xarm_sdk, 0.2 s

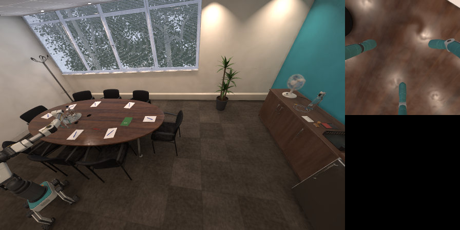R 464 -746 60, 0 0 -100, -42 91 0, 104, tips 0 -58 199, 50 29 199, -50 29 200. Base. Camera -1894 -671 1298, 48 -61 -63, -82 -56 -9
arm.set_servo_cartesian([463.9, -746.4, 60.2, 180.0, 0.1, -155.4])
arm.set_gripper_position(504)
arm.move_thumb(0.0, -58.4, 199.1)
arm.move_index(50.4, 29.3, 199.3)
arm.move_middle(-50.3, 29.2, 199.5)
base.move(0.0, 0.0, 0.0)

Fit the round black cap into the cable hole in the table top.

arm.set_servo_cartesian([464.1, -748.1, 58.5, 179.8, 0.1, -155.4])
arm.set_gripper_position(505)
arm.move_thumb(0.0, -58.6, 199.1)
arm.move_index(50.4, 28.8, 199.3)
arm.move_middle(-50.5, 29.4, 199.5)
base.move(26.5, -46.5, 0.0)
